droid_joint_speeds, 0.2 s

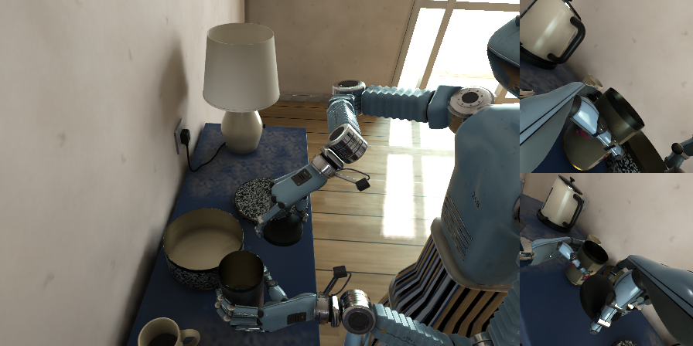R joints 71 49 -60 125 40 -72 61, 514 25 145, 0 0 -100, 87 49 0, 61, tips 16 30 128, 16 147 127, 7 68 67, -10 64 58, -22 62 52. L joints 5 14 -8 111 -15 -22 113, 593 155 91, 61 -78 -10, -79 -62 0, 97, tips 16 -32 129, 25 -146 128, 6 -146 127, -11 -146 122, -28 -143 107. Torso joints 348. Camera 543 591 776, 4 -77 -64, -100 -7 2

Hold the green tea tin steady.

[0.41, -0.48, 0.05, -0.46, 0.19, -0.22, -0.04, 0.57, 0.000, 0.000, 0.000, 0.000, 0.000, 0.000, 0.000, 0.000, 0.000, 0.000, 0.000, 0.000, 0.000, 0.000, 0.000, -0.25, 0.09, 0.04, 0.19, 0.08, 0.07, -0.01, 0.24, 0.000, 0.000, 0.000, 0.000, 0.000, 0.000, 0.000, 0.000, 0.000, 0.000, 0.000, 0.000, 0.000, 0.000, 0.000, 0.000]
